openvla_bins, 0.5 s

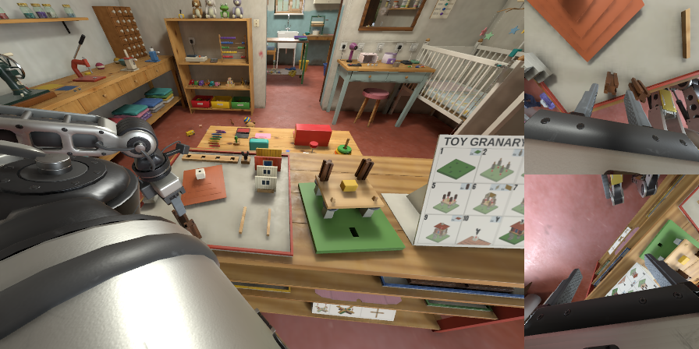R 362 74 59, 0 73 68, -73 -47 50, 110. L -234 83 470, 0 73 68, 77 44 -47, 46. Base. Head 43 43. Camera 480, 0 -73 -68

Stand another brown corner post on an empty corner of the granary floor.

128 128 128 128 128 128 255 127 147 146 128 126 128 107 128 128 128 128 128
